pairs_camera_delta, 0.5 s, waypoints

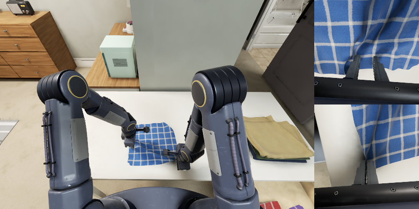R 104 287 741, -13 49 86, 0 -87 49, 2. L -139 225 818, -1 66 75, 0 75 -66, 26. Base. Head 0 49. Camera 1577, 0 -66 -75

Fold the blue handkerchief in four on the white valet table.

R: position x=+0 y=+0 z=+0 rotation rx=+0.0 ry=+0.0 rz=+0.0 grip=-2 | L: position x=+0 y=-18 z=-40 rotation rx=-0.1 ry=+0.5 rz=-0.2 grip=+8 | base forward=+0 left=+0 turn_left=+0.0
